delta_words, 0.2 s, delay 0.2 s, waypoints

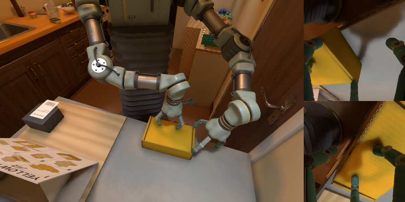R 102 565 414, 1 100 5, -25 5 -97, 78, tips 0 -45 147, 41 24 146, -41 26 146. L 242 577 318, -28 96 7, 93 29 -24, 131, tips 0 73 147, 64 -37 146, -63 -37 146. Base. Camera 649, 2 72 70, 100 -3 0

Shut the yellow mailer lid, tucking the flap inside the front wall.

R up 13 away 2 tipaway 0 close 4t500500500i500497500m502493501 L up 12 away 1 tipright 1 close 13t500500500i493502502m511503502 B500500500
